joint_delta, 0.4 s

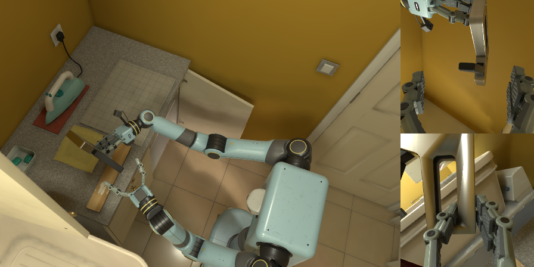R joints 70 -9 44 78 -59 145, 760 56 1219, 42 90 8, 78 -31 -54, 24. L joints 46 -5 117 27 -69 -4, 631 114 1290, 88 -47 8, 48 87 -15, 104. Torso joints 414. Camera 315 438 2403, 9 -45 -89, -93 -35 9

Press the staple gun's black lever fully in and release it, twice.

R497499504506502498476 L570448364433508534500
